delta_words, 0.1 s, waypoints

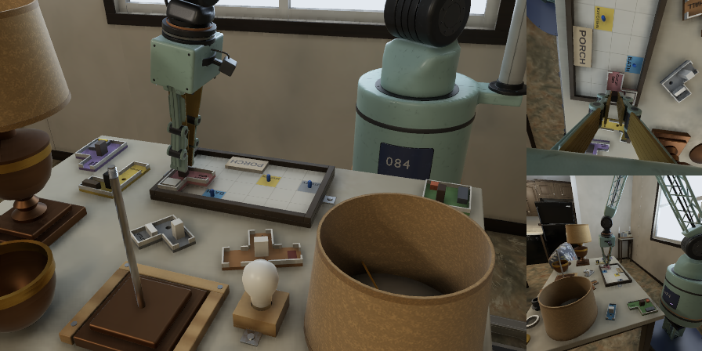R -172 428 830, -17 98 6, -34 0 -94, 15. Camera 492, -2 50 87, 100 3 0

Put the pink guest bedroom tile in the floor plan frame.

R left 1 down 3 tipaway 0 close 15
